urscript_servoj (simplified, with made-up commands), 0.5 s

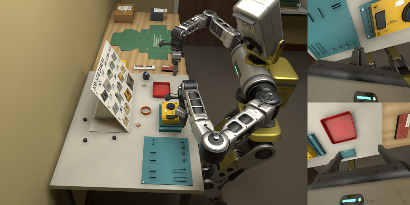R joints 96 68 -92 123 -86 92 -126, 362 -270 124, 1 0 -100, 1 -100 0, 110. L joints 86 45 -86 127 88 -93 52, 333 137 96, 0 0 -100, -51 -86 0, 5. Torso joints 377. Base. Camera 476 947 942, 0 -75 -67, -100 -3 4
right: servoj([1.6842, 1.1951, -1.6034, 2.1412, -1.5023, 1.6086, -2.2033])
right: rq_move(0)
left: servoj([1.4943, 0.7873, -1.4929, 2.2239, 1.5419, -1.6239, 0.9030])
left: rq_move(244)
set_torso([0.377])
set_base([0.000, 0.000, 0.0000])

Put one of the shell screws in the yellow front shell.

right: servoj([1.6889, 1.1939, -1.6003, 2.1412, -1.4969, 1.6138, -2.2020])
left: servoj([1.5140, 0.5430, -1.5213, 2.0608, 1.5381, -1.6139, 1.6154])
left: rq_move(255)
set_torso([0.374])
set_base([0.000, 0.000, -0.0003])
